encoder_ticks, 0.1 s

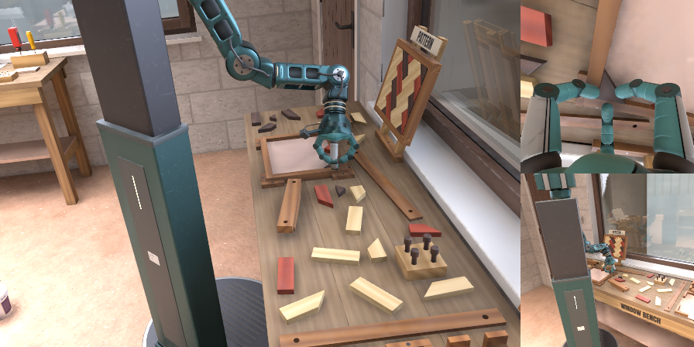R joints 41 15 64 -37 -93 -69, 301 -283 822, 1 0 -100, 87 50 1, 26, tips 0 -22 136, 19 11 137, -17 10 136. Torso joints 824. Base. Camera -709 -963 1479, 63 61 -48, 66 -75 -10
2520,2222,2772,1624,993,1267,26,0,-22,136,19,11,137,-17,10,136,824,0,0,2048

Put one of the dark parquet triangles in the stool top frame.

2520,2221,2772,1624,992,1267,31,0,-24,136,21,12,136,-21,12,136,824,0,0,2048
